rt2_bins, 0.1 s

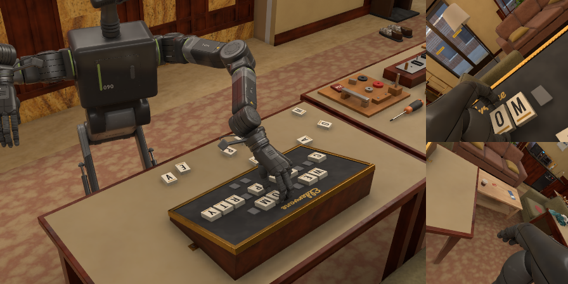R 366 -360 216, 0 0 -100, 99 -15 0, 96, tips 15 -12 123, 21 106 124, 4 106 125, -13 107 122, -28 104 102. L 773 283 101, 24 11 -97, -92 -29 -26, 40, tips 15 -17 124, 24 -72 125, 6 -72 126, -10 -42 56, -22 -42 51. Base. Camera 1721 -274 996, -78 30 -55, 36 93 0

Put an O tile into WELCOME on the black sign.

0 128 128 128 128 128 128 0 128 128 128 128 128 128 128 128 128 128 128 128 128 128 128 128 128 129 128 128 128 187 127 132 130 128 126 129 128 126 129 128 128 128 128 128 128 128 128 128
